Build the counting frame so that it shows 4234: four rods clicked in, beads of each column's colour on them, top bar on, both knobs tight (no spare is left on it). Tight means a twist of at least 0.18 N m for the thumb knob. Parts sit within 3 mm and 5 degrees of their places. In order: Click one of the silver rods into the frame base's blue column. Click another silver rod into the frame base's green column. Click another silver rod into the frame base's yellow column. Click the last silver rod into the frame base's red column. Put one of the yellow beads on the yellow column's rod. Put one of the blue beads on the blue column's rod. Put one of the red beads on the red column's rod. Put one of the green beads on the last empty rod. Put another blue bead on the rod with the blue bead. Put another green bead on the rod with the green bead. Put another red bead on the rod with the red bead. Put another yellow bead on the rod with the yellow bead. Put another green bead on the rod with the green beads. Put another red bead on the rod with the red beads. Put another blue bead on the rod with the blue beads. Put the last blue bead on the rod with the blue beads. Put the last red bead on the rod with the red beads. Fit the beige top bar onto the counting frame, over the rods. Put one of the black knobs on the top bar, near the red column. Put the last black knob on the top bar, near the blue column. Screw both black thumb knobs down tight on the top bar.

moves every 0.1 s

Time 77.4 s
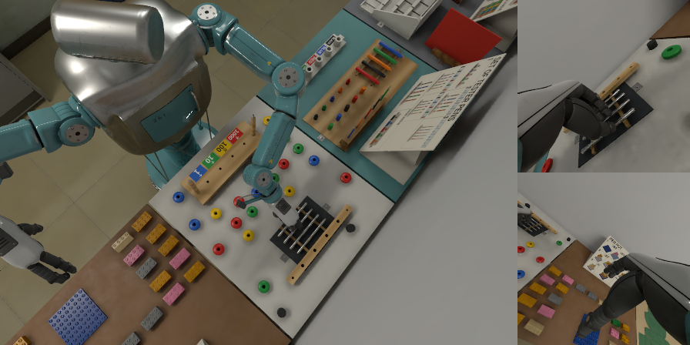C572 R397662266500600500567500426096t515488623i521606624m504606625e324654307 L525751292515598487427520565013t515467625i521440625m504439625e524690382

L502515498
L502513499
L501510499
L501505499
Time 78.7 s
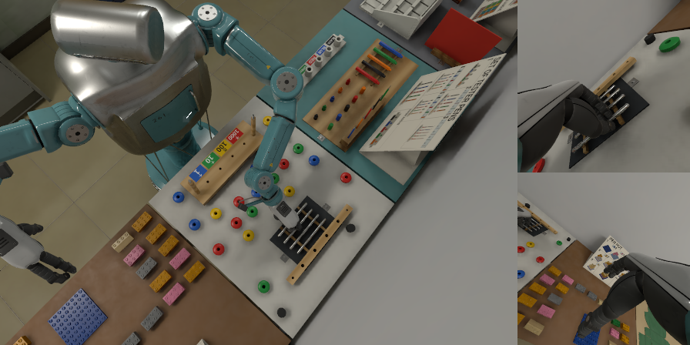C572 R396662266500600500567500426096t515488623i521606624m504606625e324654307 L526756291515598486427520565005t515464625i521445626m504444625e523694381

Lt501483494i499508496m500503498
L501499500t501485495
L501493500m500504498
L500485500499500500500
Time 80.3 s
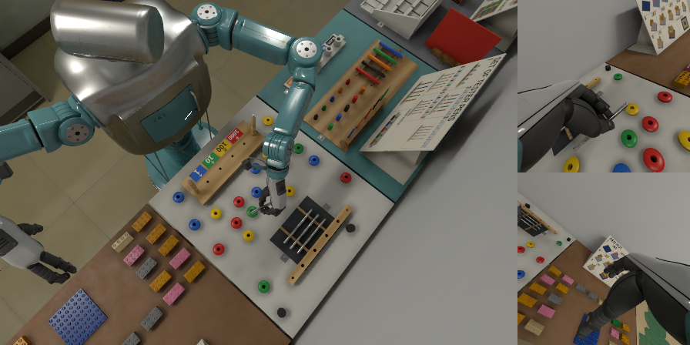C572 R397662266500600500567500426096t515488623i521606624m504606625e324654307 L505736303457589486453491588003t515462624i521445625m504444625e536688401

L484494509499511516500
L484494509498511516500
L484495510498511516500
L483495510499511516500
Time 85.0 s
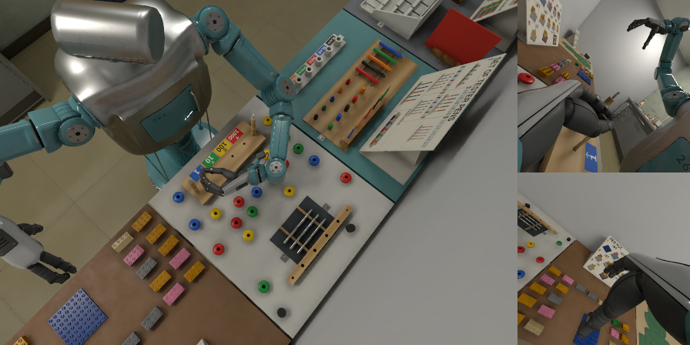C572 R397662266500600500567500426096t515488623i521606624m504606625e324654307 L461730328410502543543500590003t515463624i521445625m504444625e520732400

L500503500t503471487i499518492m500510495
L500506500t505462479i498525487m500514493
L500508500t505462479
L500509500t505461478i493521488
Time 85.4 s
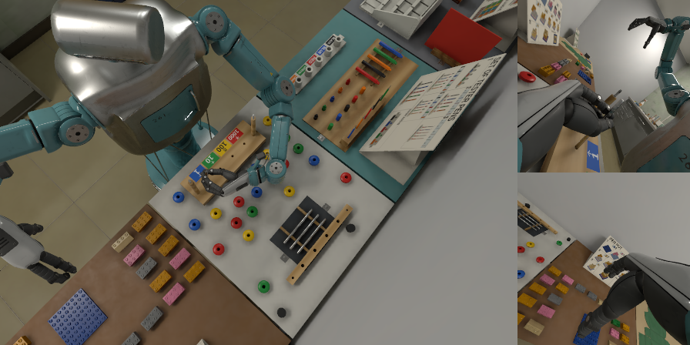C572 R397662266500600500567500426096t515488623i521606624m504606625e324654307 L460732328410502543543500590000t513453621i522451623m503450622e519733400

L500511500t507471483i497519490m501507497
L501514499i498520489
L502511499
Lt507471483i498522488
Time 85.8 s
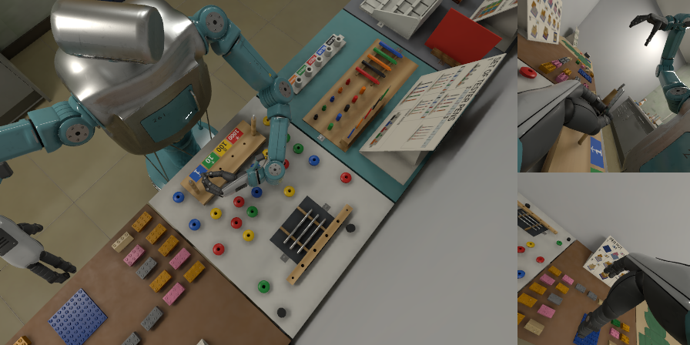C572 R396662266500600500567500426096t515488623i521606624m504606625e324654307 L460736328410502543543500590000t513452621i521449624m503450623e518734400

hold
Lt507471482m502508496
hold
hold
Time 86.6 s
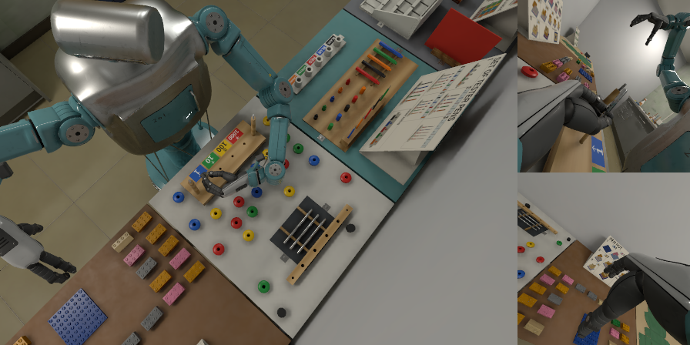C572 R396662266500600500567500426096t515488623i521606624m504606625e324654307 L460737328410502543543500590000t514455622i522447625m504449623e518734401

Lt499501499i499499499m499497499
Lt499501500i500498500m499497500
Lt500510501i500491500m500491501
Lt501518502i500485501m500485502
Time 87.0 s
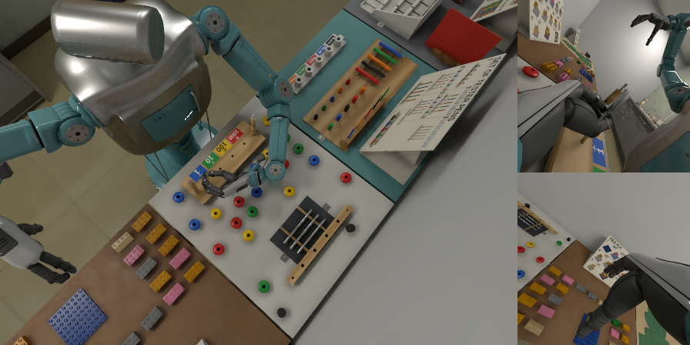C572 R397662266500600500567500426096t515488623i521606624m504606625e324654307 L460737328410502543543500590003t513460622i521442624m503442623e518734400

Lt502520502i500486501m501484502
Lt502513501m501490501
hold
Lt500502500
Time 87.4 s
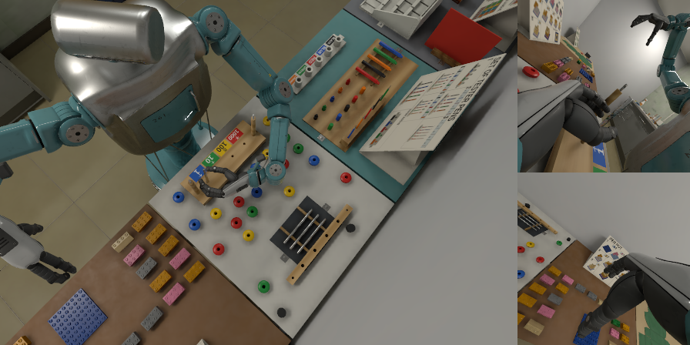C572 R397662266500600500567500426096t515488623i521606624m504606625e324654307 L460737328410502543543500590031t515476624i522431625m504429625e518734400

hold
hold
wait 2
L501499499500500501500
L502498499500500503500
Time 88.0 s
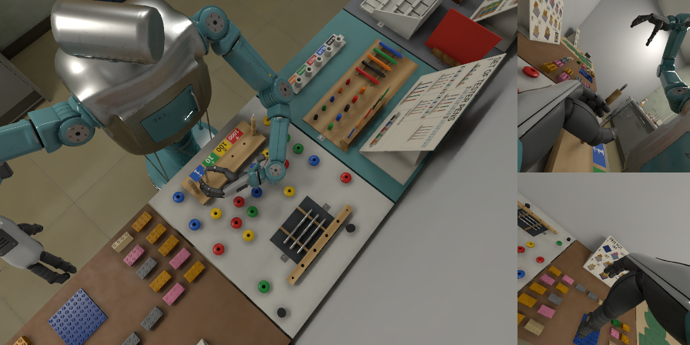C572 R397662266500600500567500426096t515488623i521606624m504606625e324654307 L461736328410501543543500590032t515477624i522430626m504429625e518734400

L502497499500500504500
L502497500500500504500
L502497500500500504500
L502497500500500504500
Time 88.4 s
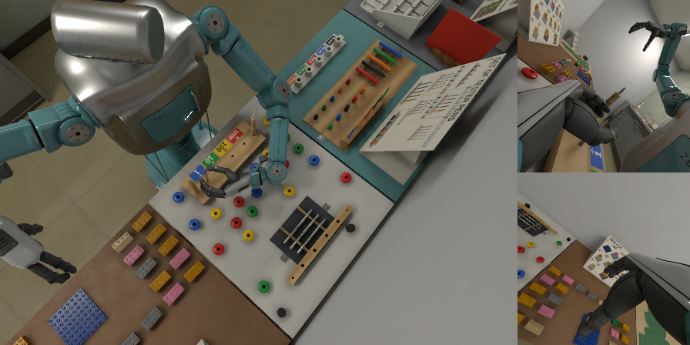C572 R397662266500600500567500426096t515488623i521606624m504606625e324654307 L462735328410496543543502590032t515477624i522430626m504429625e517735400

hold
hold
hold
Lt500496501i500505500m500504501
hold
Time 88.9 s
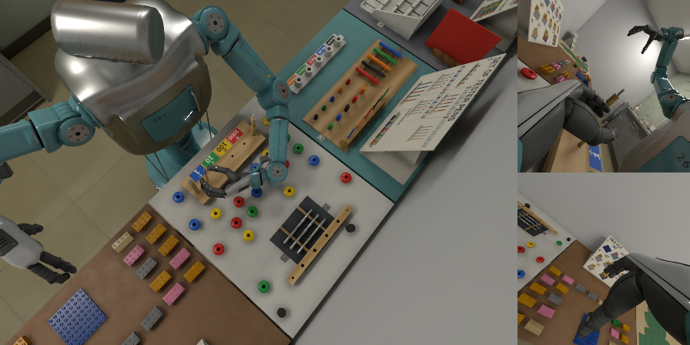C572 R397662266500600500567500426096t515488623i521606624m504606625e324654307 L462734328410494543543503590031t515476624i522431626m504430625e516736400

Lt500495500i500506500m500505500
Lt500494500i500506500m500506500
Lt500494500i500506500m500506500
Li500506500m500506500
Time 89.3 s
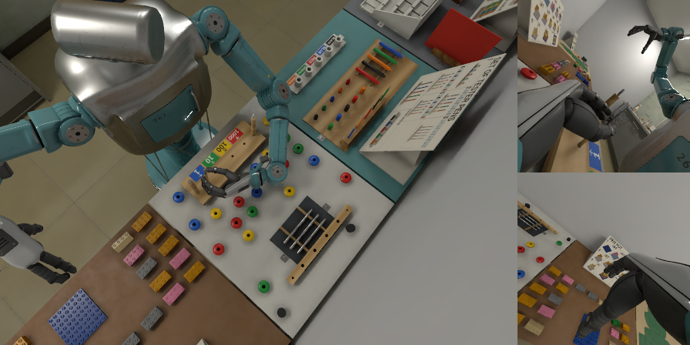C572 R397662266500600500567500426096t515488623i521606624m504606625e324654307 L462734328410494543543503590019t515471625i522438626m504436626e516736400

Lt500495500i500506500m500506500
Lt500495500i500506500m500506500
Lt500494500i500506500m500506500
Li500506499m500506499
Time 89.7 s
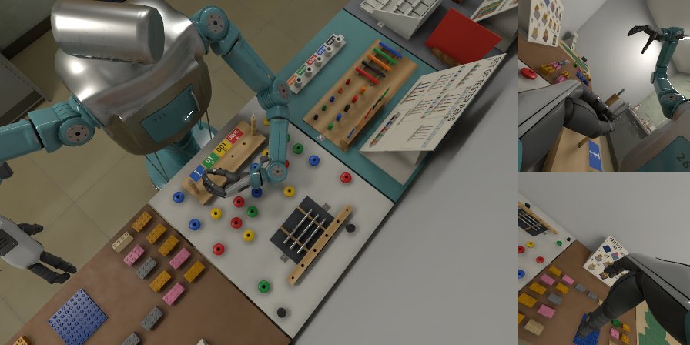C572 R397662266500600500567500426096t515488623i521606624m504606625e324654307 L462734328410494543543503590006t515465625i522445626m504444626e516736400

Lt500496499i499504499m500501499
Lt501491496i499506497m500502498
Lt501485495i499508497m500503498
Lt502485495i499509496m500504498
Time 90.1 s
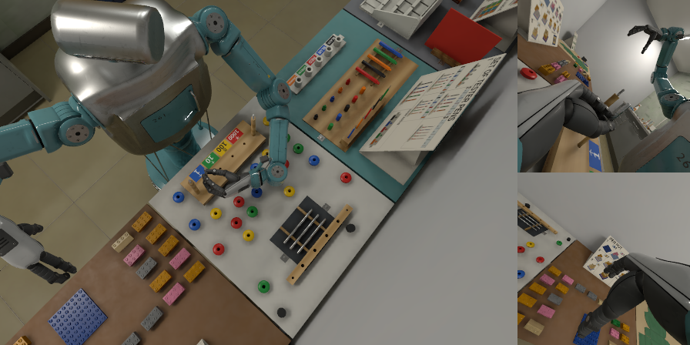C572 R397662266500600500567500426096t515488623i521606624m504606625e324654307 L462734328410494543543503590004t515464624i521446626m504445625e516736400

L500500500500500499500
L499499500500500498500i499510496
L498499499500500497500
L497500499500500497500
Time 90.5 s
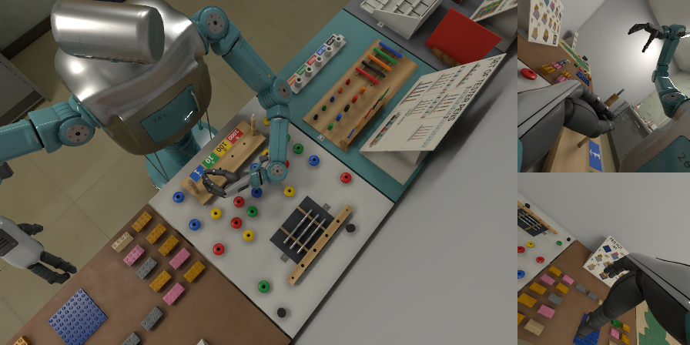C572 R397662266500600500567500426096t515488623i521606624m504606625e324654307 L461734327410497543543502590003t515464624i522446626m504445625e517735400

L497500500500500497500
L498499500500500497500
hold
hold
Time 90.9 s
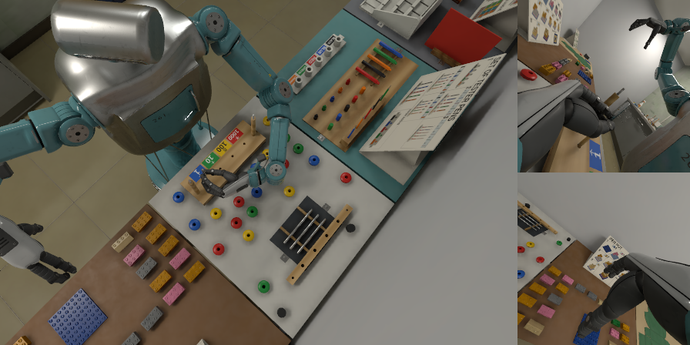C572 R397662266500600500567500426096t515488623i521606624m504606625e324654307 L461734327410500543543500590003t515464624i522446626m504445625e518734400

hold
Lt502477491i498516493m500507497
Lt504465482i497524488m500512494
Lt505462478i497526485m501513493
L499501500t505461478i497527485
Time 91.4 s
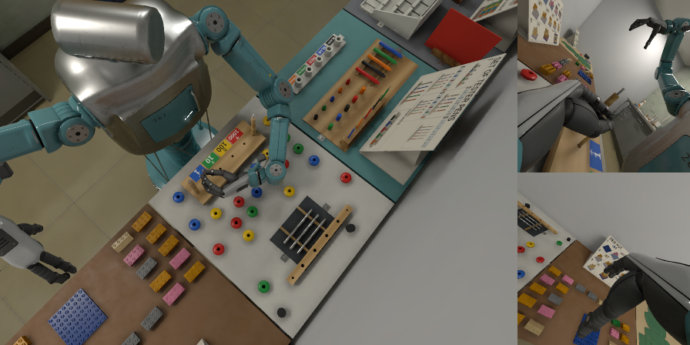C572 R397662266500600500567500426096t515488623i521606624m504606625e324654307 L461734327410500543543500590001t515462624i521447625m503446625e518734400

L499506500t505462479m501513493
L500510500
L500511500m500513493
L500510500501500499500
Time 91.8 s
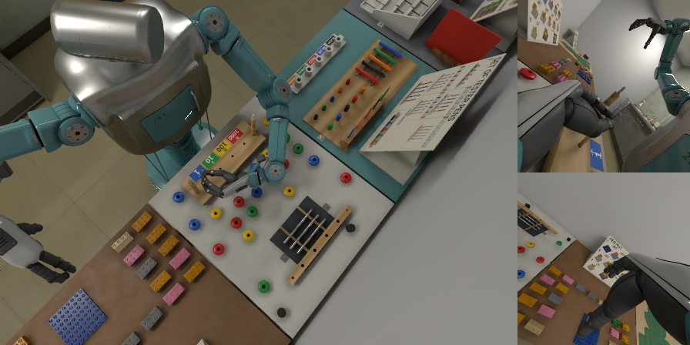C572 R396662266500600500567500426096t515488623i521606624m504606625e324654307 L460735327410500543543501590000t516462624i521447626m502446625e517735400

hold
hold
Li497525486m501506498
Li497526486
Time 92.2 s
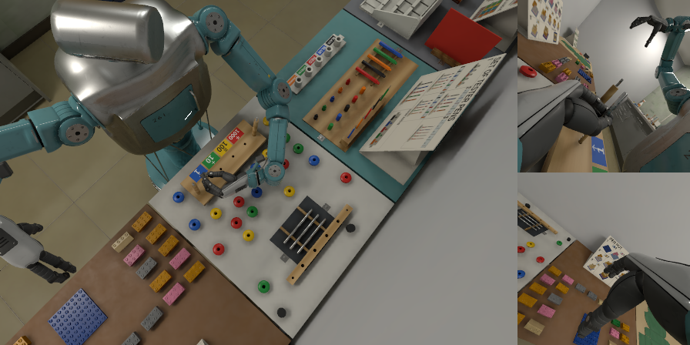C572 R396662266500600500567500426096t515488623i521606624m504606625e324654307 L460736328410500543543501590000t515455622i521449625m504452622e517735400

Lt503476487i498520490m500504498
Lt501491497i499507497m499501499
Lt499500500i500500499m499499499
Lt499501499i500499499m500498499
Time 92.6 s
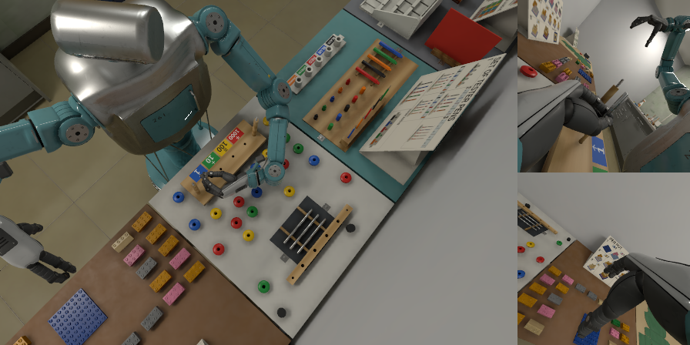C572 R396662266500600500567500426096t515488623i521606624m504606625e324654307 L460737328410500543543500590000t516457623i522448625m504451623e517735400

Lt499501499i500499499m500498499
Lt500501499i499498499m500498499
Lt500505500i500494500m500494500
Lt500514502i500488501m500486501
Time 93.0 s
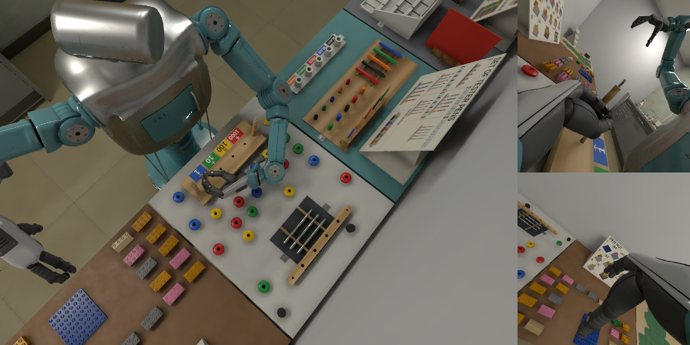C572 R396662266500600500567500426096t515488623i521606624m504606625e324654307 L460737327410500543543500590000t515461622i521445624m504446623e517735400

Lt500521502i500485501m500483501
Lt500515502m500485502
Lt500506500m500493501
Lm500499501
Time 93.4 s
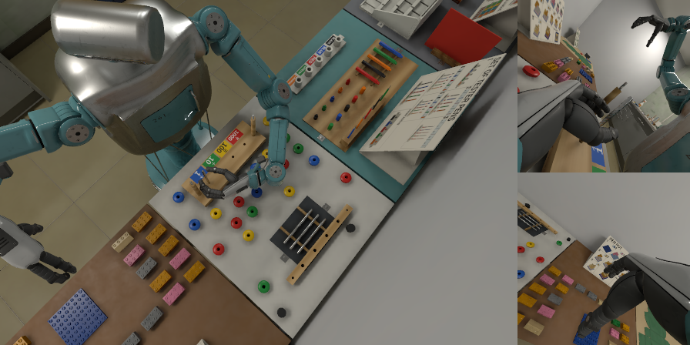C572 R396662266500600500567500426096t515488623i521606624m504606625e324654307 L460737327410500543543500590034t515478624i521430625m504428625e517735400

hold
hold
Lt500500501
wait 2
L503499498
L505497497
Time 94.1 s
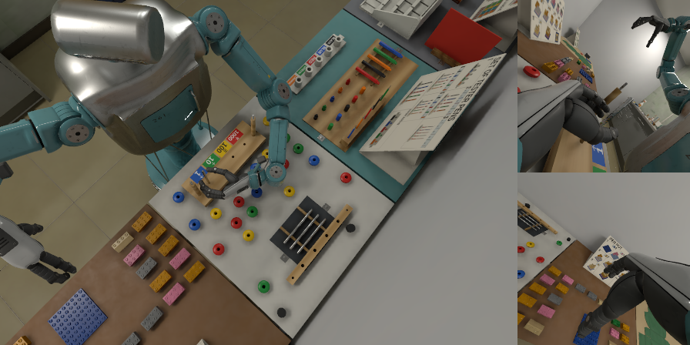C572 R397662266500600500567500426096t515488623i521606624m504606625e324654307 L461737327410500543543500590032t515477625i521430625m504430625e517735400

L505495497500500499500
L503495497
hold
hold
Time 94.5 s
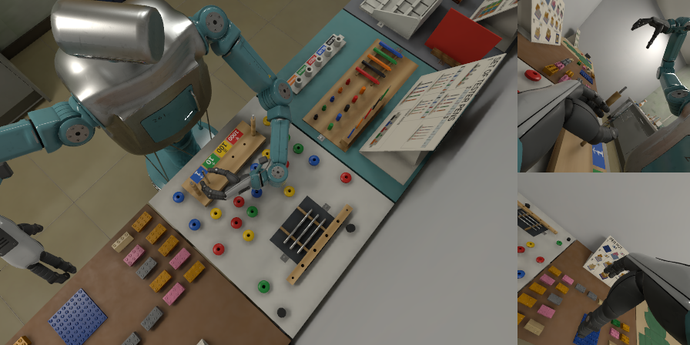C572 R397662266500600500567500426096t515488623i521606624m504606625e324654307 L462735326410501543543500590032t515477625i521430625m504430625e517734398

hold
Lt500494500i500504500m500505500
hold
Lt500494500i500504500m500505500
Lt500494500i500504500m500505500
